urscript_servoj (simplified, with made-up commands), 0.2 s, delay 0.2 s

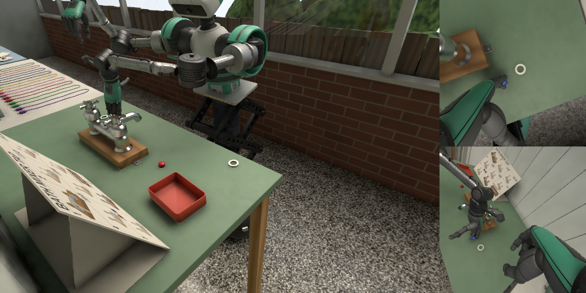R joints 86 59 -19 100 89 -111 2, 465 -322 1163, -1 0 -100, 85 53 0, 18, tips 15 24 124, 15 70 125, 6 44 74, -10 40 66, -21 39 59. L joints 102 0 -85 68 103 -85 85, 444 -181 928, -70 -36 -62, -64 -5 76, 96, tips 14 36 106, 28 -137 105, 5 -124 122, -13 -131 105, -31 -125 83. Torso joints 184. Base. Camera 943 839 1380, -61 -56 -56, -66 75 -4
right: servoj([1.4977, 1.0345, -0.3292, 1.7419, 1.5468, -1.9401, 0.0376])
right: rq_move(207)
right: set_thumb([0.015, 0.024, 0.124])
right: set_index([0.015, 0.070, 0.125])
right: set_middle([0.006, 0.044, 0.074])
right: set_ring([-0.010, 0.040, 0.066])
right: set_little([-0.021, 0.039, 0.059])
left: servoj([1.7717, -0.0016, -1.4799, 1.1915, 1.7950, -1.4749, 1.4841])
left: rq_move(0)
left: set_thumb([0.014, 0.036, 0.106])
left: set_index([0.028, -0.137, 0.105])
left: set_middle([0.005, -0.124, 0.122])
left: set_ring([-0.013, -0.131, 0.105])
left: set_little([-0.031, -0.125, 0.083])
set_torso([0.184])
set_base([0.000, 0.000, 0.0000])

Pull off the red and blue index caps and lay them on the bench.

right: rq_move(208)
right: set_middle([0.006, 0.043, 0.074])
left: servoj([1.7615, -0.0032, -1.4852, 1.1882, 1.7881, -1.4673, 1.4797])
left: set_index([0.024, -0.136, 0.105])
left: set_middle([0.008, -0.128, 0.120])
left: set_little([-0.032, -0.125, 0.083])
set_base([0.000, 0.000, -0.0001])
